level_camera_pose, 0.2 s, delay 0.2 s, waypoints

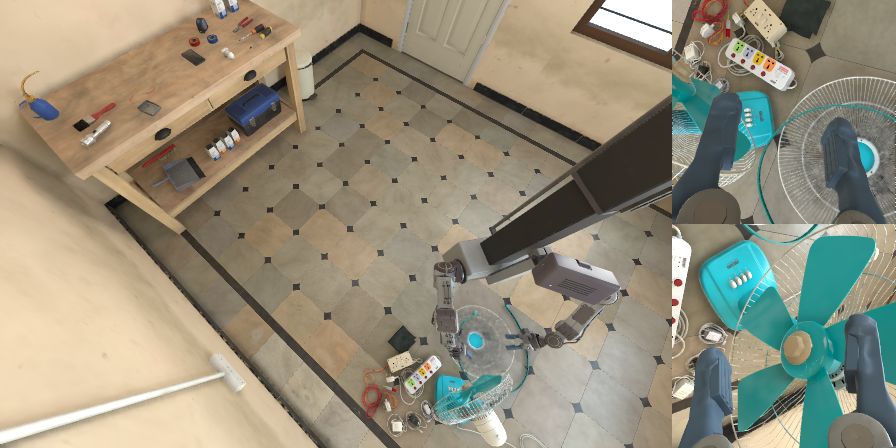R 620 1451 -60, 50 78 -38, 82 -56 -9, 72. L 842 1390 -2, -70 72 -5, 46 50 74, 52. Base. Camera 1884, 0 91 41, 100 0 0
R655863235550578462582444491072 L711848250430572495546550574052 B500500500

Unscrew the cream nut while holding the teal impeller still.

R655868231558562448568427489072 L707853246417553482515553584049 B500499501
